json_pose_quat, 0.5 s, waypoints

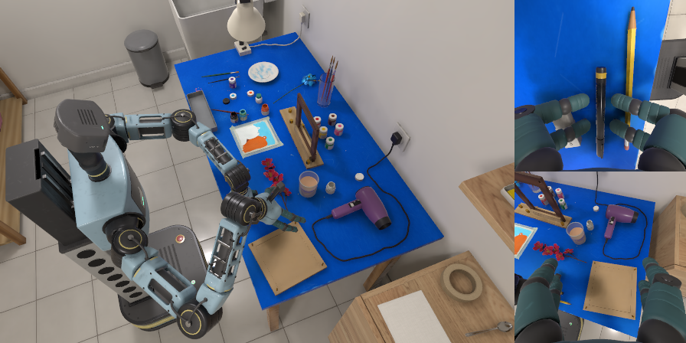R 518 -300 268, 62 17 -77, 26 -96 -1, 112, tips 19 -66 131, 19 66 131, -19 66 131, -19 -66 131. L 443 -104 -6, 0 0 -100, -100 7 0, 24, tips 19 20 109, 19 -20 109, -19 -20 109, -19 20 109. Base. Camera 304 -738 1185, 18 53 -83, 93 -38 -5
{"right": {"position": [0.518, -0.300, 0.268], "rotation": [0.049, -0.932, -0.123, -0.338], "gripper": 0.112, "thumb": [0.019, -0.066, 0.131], "index": [0.019, 0.066, 0.131], "middle": [-0.019, 0.066, 0.131], "ring": [-0.019, -0.066, 0.131]}, "left": {"position": [0.443, -0.104, -0.006], "rotation": [0.001, -0.681, 0.732, 0.000], "gripper": 0.024, "thumb": [0.019, 0.020, 0.109], "index": [0.019, -0.020, 0.109], "middle": [-0.019, -0.020, 0.109], "ring": [-0.019, 0.020, 0.109]}, "base": [0.000, 0.000, 0.000]}

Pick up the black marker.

{"left": {"position": [0.443, -0.104, -0.010], "thumb": [0.019, 0.021, 0.110], "index": [0.019, -0.021, 0.109], "middle": [-0.019, -0.020, 0.110], "ring": [-0.019, 0.021, 0.109]}}
